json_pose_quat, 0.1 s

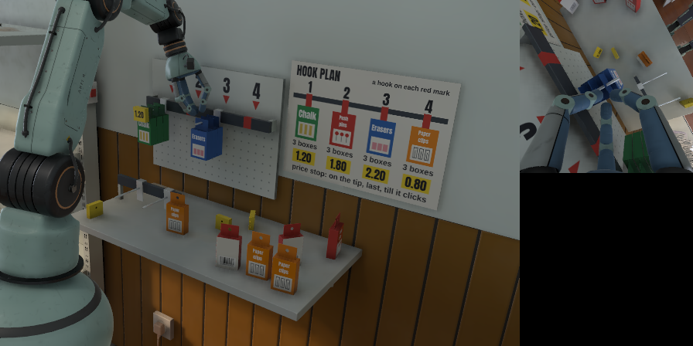R 493 51 314, 9 -36 -93, -43 82 -37, 13, tips 0 -14 146, 13 7 147, -12 7 146. Base. Camera -575 -799 626, 81 48 -34, 53 -85 6
{"arm": {"position": [0.493, 0.051, 0.314], "rotation": [0.003, -0.227, 0.955, -0.192], "gripper": 0.013, "thumb": [0.000, -0.014, 0.146], "index": [0.013, 0.007, 0.147], "middle": [-0.012, 0.007, 0.146]}, "base": [0.000, 0.000, 0.000]}

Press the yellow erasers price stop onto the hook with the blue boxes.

{"arm": {"position": [0.488, 0.035, 0.327], "rotation": [0.027, -0.136, 0.976, -0.167], "thumb": [0.000, -0.015, 0.146]}}
